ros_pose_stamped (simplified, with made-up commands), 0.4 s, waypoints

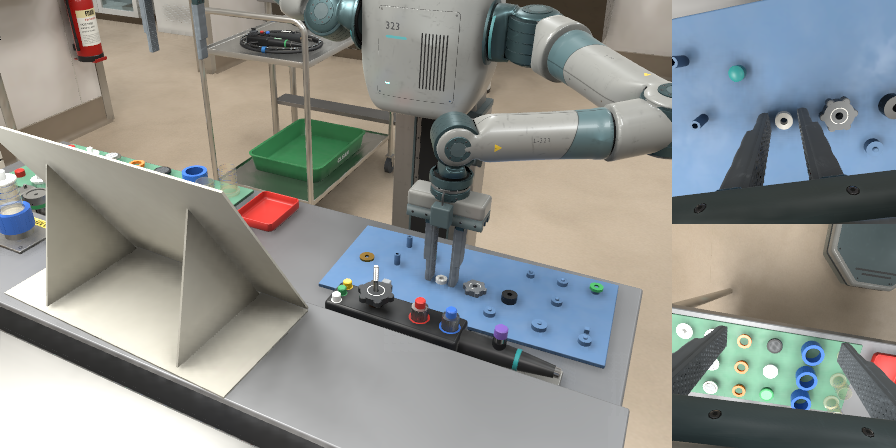R 344 -496 1131, 0 0 -100, 0 100 0, 128. L 569 224 872, 0 0 -100, 2 100 0, 32. Base. Camera 1447 462 1520, -76 -39 -52, -45 89 -1
right_pose: {position: {x: 0.3441, y: -0.4956, z: 1.1309}, orientation: {x: 0.000, y: -1.000, z: -0.001, w: 0.001}}
right_gripper: {position: 0.1280}
left_pose: {position: {x: 0.5687, y: 0.2236, z: 0.8722}, orientation: {x: 0.012, y: 1.000, z: -0.001, w: 0.001}}
left_gripper: {position: 0.0317}
base: {forward: 0.0000, left: 0.0000, turn_left: 0.000}

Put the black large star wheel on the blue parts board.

right_pose: {position: {x: 0.3440, y: -0.4957, z: 1.1309}, orientation: {x: 0.000, y: -1.000, z: 0.000, w: 0.000}}
left_pose: {position: {x: 0.5802, y: 0.2202, z: 0.9699}, orientation: {x: 0.012, y: 1.000, z: -0.001, w: 0.001}}
base: {forward: 0.0000, left: 0.0001, turn_left: 0.000}
